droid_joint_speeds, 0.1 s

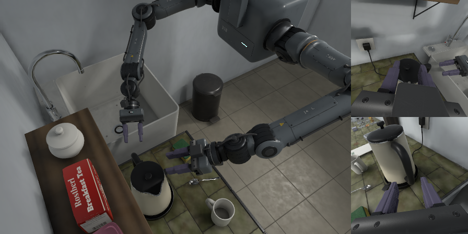R joints 80 17 -104 71 -9 7 -98, 659 109 170, 38 80 -46, 90 -43 0, 48. L joints -33 116 9 107 11 5 103, 624 356 332, 80 -46 -37, -50 -87 0, 42. Torso joints 422. Base. Camera 798 689 1051, -31 -53 -79, -86 52 -1

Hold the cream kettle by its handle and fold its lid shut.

[-0.01, 0.00, 0.00, -0.01, 0.00, 0.01, -0.01, 0.49, 0.00, 0.00, 0.00, 0.00, 0.00, 0.00, 0.00, 0.55, 0.000, 0.000, 0.000, 0.00]
